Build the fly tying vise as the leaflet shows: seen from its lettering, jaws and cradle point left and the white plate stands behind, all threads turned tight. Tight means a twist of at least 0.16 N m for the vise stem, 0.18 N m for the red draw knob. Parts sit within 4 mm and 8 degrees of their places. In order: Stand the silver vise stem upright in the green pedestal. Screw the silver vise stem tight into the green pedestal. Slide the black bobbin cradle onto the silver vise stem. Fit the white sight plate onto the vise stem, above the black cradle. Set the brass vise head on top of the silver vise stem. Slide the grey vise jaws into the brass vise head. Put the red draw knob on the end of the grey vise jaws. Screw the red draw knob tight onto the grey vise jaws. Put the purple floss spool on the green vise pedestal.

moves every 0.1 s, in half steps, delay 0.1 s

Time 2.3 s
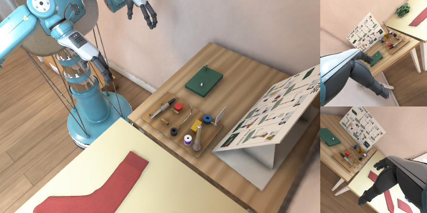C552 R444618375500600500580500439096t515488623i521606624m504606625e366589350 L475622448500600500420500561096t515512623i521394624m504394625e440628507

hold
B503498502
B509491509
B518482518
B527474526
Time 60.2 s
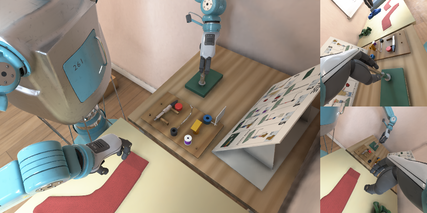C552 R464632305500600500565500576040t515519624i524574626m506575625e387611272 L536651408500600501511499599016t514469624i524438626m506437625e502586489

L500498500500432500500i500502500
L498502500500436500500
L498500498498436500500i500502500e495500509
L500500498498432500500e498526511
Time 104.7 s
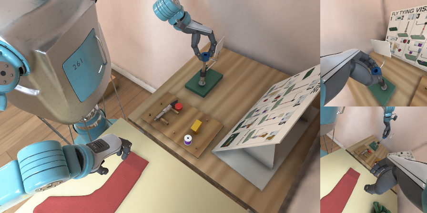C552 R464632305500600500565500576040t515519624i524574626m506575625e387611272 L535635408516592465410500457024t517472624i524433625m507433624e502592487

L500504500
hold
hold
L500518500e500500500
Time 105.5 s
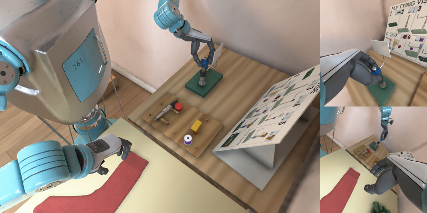C552 R464632305500600500565500576040t515519624i524574626m506575625e387611272 L535644408516592465410499457024t516472624i524433625m506433625e502595487

L500538502
L500520500
hold
L500500500
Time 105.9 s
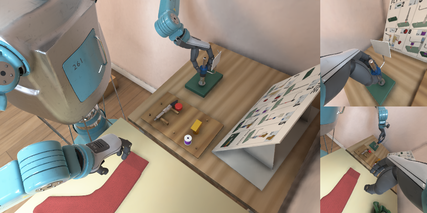C552 R464632305500600500565500576040t515519624i524574626m506575625e387611272 L535651408516592465410500457024t516472624i524433625m506433625e501599487

hold
Lt501479493
Lt500489497i499507498m500504498
Lt501500500i500501500m500501500
Lt500501500i500499500m500499500
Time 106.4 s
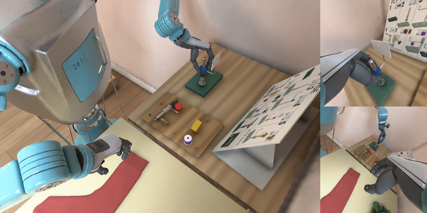C552 R464632305500600500565500576040t515519624i524574626m506575625e387611272 L535651408516592465410500457024t515472624i524433625m506433625e501599487

Lt501501500i500498500m500498500
Lt500501500i500498500m500497500
Lt500502500i500497500m500497500
Lt500508500i500493500m500493500
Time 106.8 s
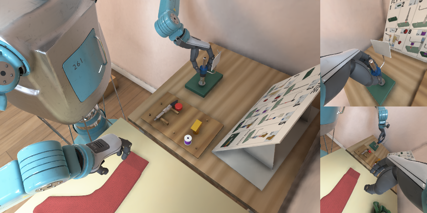C552 R464632305500600500565500576040t515519624i524574626m506575625e387611272 L535651408516592465410500457029t516474624i524431625m506430625e501599487

Li500494500m500495500
Lt500505500i500496500
hold
L500484500
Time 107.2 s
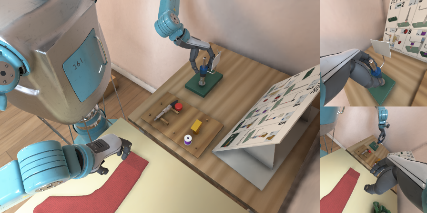C552 R464632305500600500565500576040t515519624i524574626m506575625e387611272 L535651408516592465410500457042t516481624i524425625m506425625e501599487

L500458500t499500500e503476506
L500428500e505460503
L500406500e505452503
L484420490504512497500
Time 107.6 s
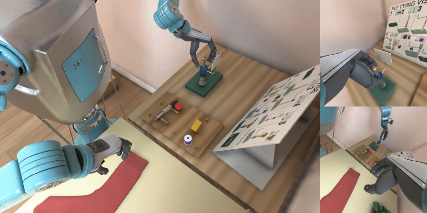C552 R464632305500600500565500576040t515519624i524574626m506575625e387611272 L535643408516592465410500457042t515481624i524425625m506425625e502595487

L457464472511532492500
L436510456516546487500
L428538445520554485500
L437552433520556485500e515518455
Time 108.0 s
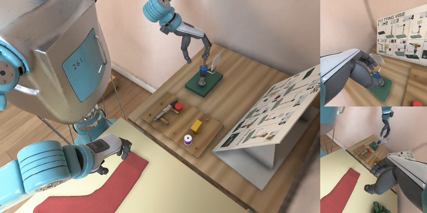C552 R464632305500600500565500576040t515519624i524574626m506575625e387611272 L525635402515594469402509480042t515481624i524425625m506425625e503591485

L457554420518556485500e517516441
L477552408518552485500e518514432
L494548402516548485500e515512427
L508544399514546488500e510510425
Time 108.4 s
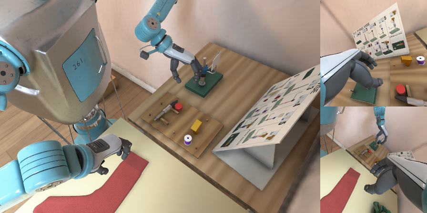C552 R464632305500600500565500576040t515519624i524574626m506575625e387611272 L517645388515596476403519516042t515481624i524425625m506425625e507594473

L518540400515542490500e506508426
L525536401513538490500e502506427
L525534405511534490500e499504427
L523530417509530491500e496504436
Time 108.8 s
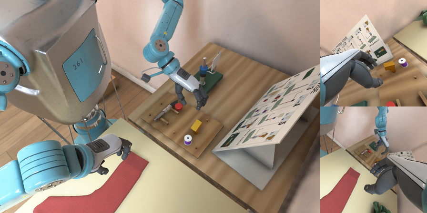C552 R464632305500600500565500576040t515519624i524574626m506575625e387611272 L520654367516597482415523547042t515481624i524425625m506425625e508596457

L518522436507524493500e494504450
L514512459503514495500e495502468
L507506483
hold
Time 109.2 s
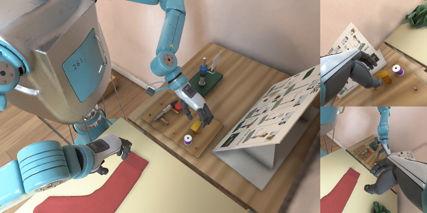C552 R464632305500600500565500576040t515519624i524574626m506575625e387611272 L524659352519597485426524563042t515481624i524425625m506425625e507597445

L500500500
hold
hold
L500518500498502500500
L500534502
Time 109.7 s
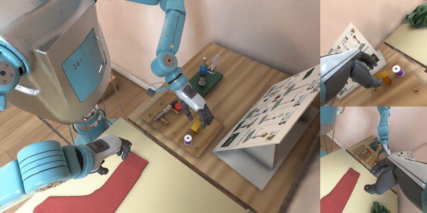C552 R464632305500600500565500576040t515519624i524574626m506575625e387611272 L524659352519597484426525563042t515481624i524425625m506425625e507597445

L502538502
L502530500
L500518498
hold
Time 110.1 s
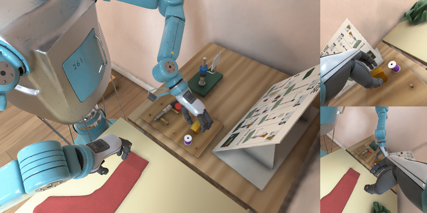C552 R464632305500600500565500576040t515519624i524574626m506575625e387611272 L524666352519597484427525563042t515481624i524425625m506425625e506602445

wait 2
Lt500495500i500505500m500504500
hold
Li500505500m500504500
Lt500496500i500505500m500504500
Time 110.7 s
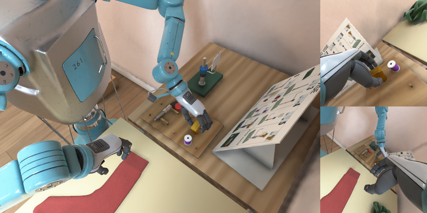C552 R464632305500600500565500576040t515519624i524574626m506575625e387611272 L524666352519597484427525563036t515478624i524428625m506427625e506602445

Lt500496500i500505500m500504500
Li500505500m500504500
Lt500496500i500505500m500504500
Lt500496500i500505500m500504500
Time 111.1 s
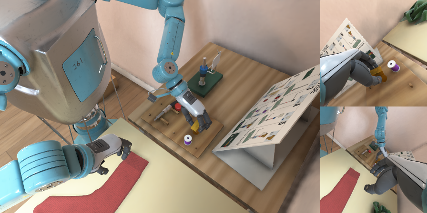C552 R464632305500600500565500576040t515519624i524574626m506575625e387611272 L524666352519597484427525563028t515475624i524433625m506431625e506602445

Lt500496500i500505500m500504500
Lt500501500i500501500m500504500
Lm500504501
Lt501494499i499504499m500501500
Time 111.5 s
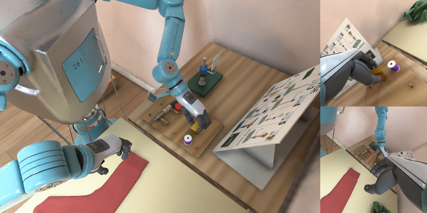C552 R464632305500600500565500576040t515519624i524574626m506575625e387611272 L524666352519597484427525563021t515472625i524437626m506436625e506602445

Lt501484496i498508498m500504498
Lt502476492i498512496m500507495
L500490502t502476492i498513496m500509496
L498470502t503477492m499510496e507476503
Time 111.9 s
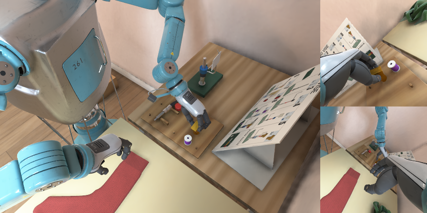C552 R464632305500600500565500576040t515519624i524574626m506575625e387611272 L524666352519597484427525563018t515471624i524438626m506437625e506602445

L499450516m499510496e511460518
L497438543
L495434570
L494438588500500502500
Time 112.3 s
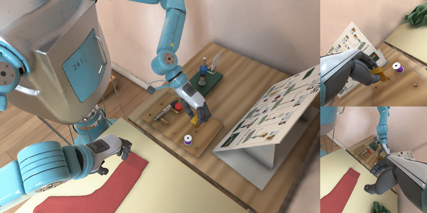C552 R464632305500600500565500576040t515519624i524574626m506575625e387611272 L524658356519597484427525563017t514470624i524439626m506438625e508596450

L495442596e497456598
L497442598e490454601
L503440597e482454600
L511440595e472456602
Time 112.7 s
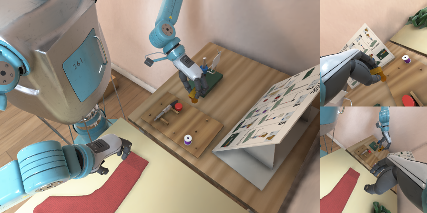C552 R464632305500600500565500576040t515519624i524574626m506575625e387611272 L523646373518597483427525563017t514470624i524439626m506438625e508587470

L522434590e463456599
L532432586e456458592
L539432579
L544434572
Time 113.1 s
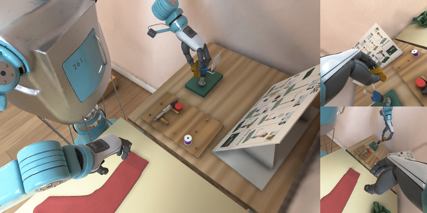C552 R464632305500600500565500576040t515519624i524574626m506575625e387611272 L526633392518597483427525563017t514470624i524439626m506438625e500578491

L540454558
L529488540
L516510522
L508510509
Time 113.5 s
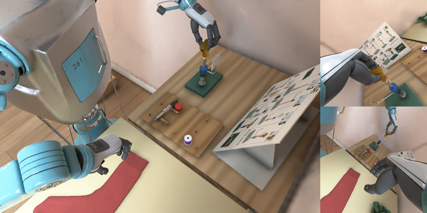C552 R464632305500600500565500576040t515519624i524574626m506575625e387611272 L534622406518597483427524563017t514470624i524439626m506438625e493575502

hold
L500500500
hold
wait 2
L500500500500498502500
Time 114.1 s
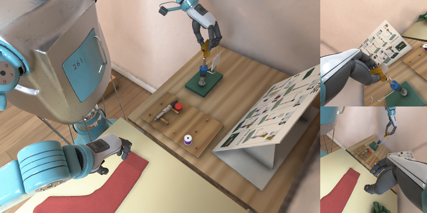C552 R464632305500600500565500576040t515519624i524574626m506575625e387611272 L536624408518597484426524563017t514470624i524439626m506438625e492576503

L500504498501496506500
L499508496502494510500
L499510496502494512500
L500510498499496508500
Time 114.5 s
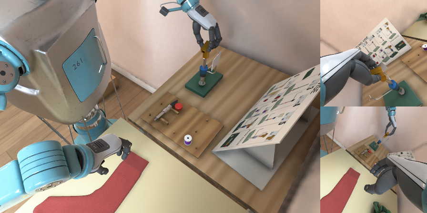C552 R464632305500600500565500576040t515519624i524574626m506575625e387611272 L535625408513598485423520561017t514470624i524439626m506438625e493575502

L498510500
L500510502
L500510500
L500512500
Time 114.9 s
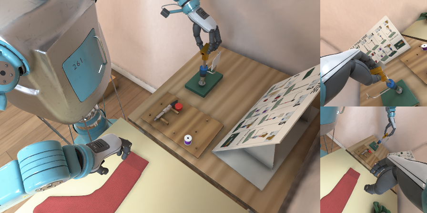C552 R464632305500600500565500576040t515519624i524574626m506575625e387611272 L535628408511598485422518560017t514470624i524439626m506438625e494576501

L500512500
L500510500
L500510500
L500510500
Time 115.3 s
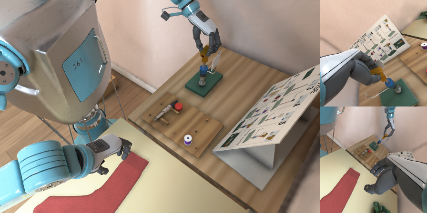C552 R464632305500600500565500576040t515519624i524574626m506575625e387611272 L535630408511598485422518560017t514470624i524439626m506438625e494577501

L500510500
L500508500
hold
Lt504477492i498513495
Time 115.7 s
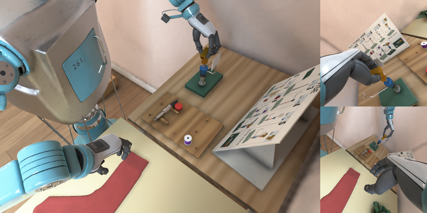C552 R464632305500600500565500576040t515519624i524574626m506575625e387611272 L535632408511598485422518560017t514470624i524439626m506438624e494578501

hold
hold
L500502500t502488497i499506498m500504499
Lt499500500i499500500m500500501
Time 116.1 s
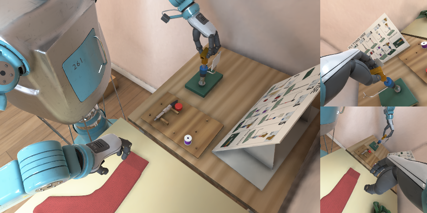C552 R464632305500600500565500576040t515519624i524574626m506575625e387611272 L535632408511598485422518560017t515470624i524439625m506438624e494579501

Lt500501500i500499500m500499500
Lt500501500i500498500m500498500
Lt500501500i500498500m500498499
Lt500502500i500497500m500497500
